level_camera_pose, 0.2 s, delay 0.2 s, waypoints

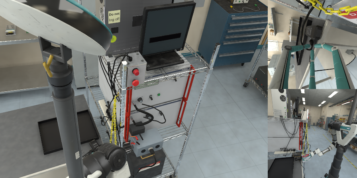R -189 1580 1021, -48 41 78, -3 88 -48, 18, tips 0 -15 200, 13 8 200, -13 7 199. Base. Camera 1608, 4 67 74, 100 -6 0
R453895505452541578497588452018t500500500i500500500m500500500 B500500500

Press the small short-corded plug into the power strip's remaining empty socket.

R451897509453541578502589454019t500499500
